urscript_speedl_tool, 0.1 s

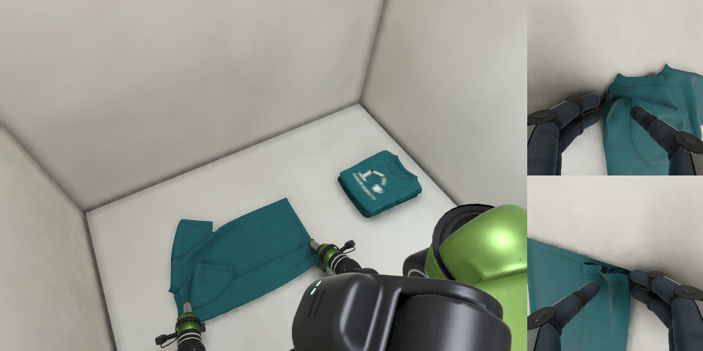R 134 1078 442, -20 88 42, 59 45 -67, 36, tips 0 -27 145, 12 26 146, -12 26 147. L -252 1078 251, -20 88 42, -16 -46 88, 36, tips 0 27 145, 12 -26 146, -12 -26 147. Base. Camera 1107, -3 82 58, 100 4 0

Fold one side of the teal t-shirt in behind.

speedl(in_tool([-0.002, 0.004, -0.011, 0.00, 0.00, 0.00]), a=5) # right
rq_move(180) # right
set_thumb([0.000, 0.000, 0.000]) # right
set_index([0.000, 0.000, 0.000]) # right
set_middle([0.000, 0.000, 0.000]) # right
speedl(in_tool([0.002, 0.000, -0.019, 0.00, 0.00, 0.00]), a=5) # left
rq_move(181) # left
set_thumb([0.000, 0.000, 0.000]) # left
set_index([0.000, 0.000, 0.000]) # left
set_middle([0.000, 0.000, 0.000]) # left
set_base([0.000, 0.000, 0.00])
